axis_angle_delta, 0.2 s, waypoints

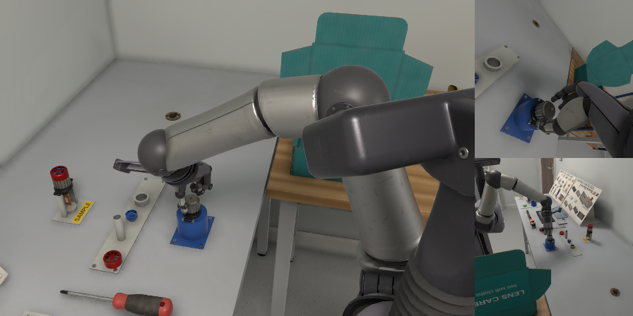R 462 -234 84, -1 1 -100, 4 -100 -1, 27, tips 13 12 104, 12 66 105, 6 36 62, -8 34 54. Base. Camera 102 297 658, 36 -72 -60, -89 -45 1

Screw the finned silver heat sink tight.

position: 0.0 0.1 0.0; rotation: -0.02 -0.01 1.00 25.5; gripper: 2.7; thumb: 0.0 -0.1 0.0; index: 0.0 0.0 0.0; middle: 0.0 0.0 0.0; ring: 0.0 0.0 0.1
base: 0.0 0.0 0.0
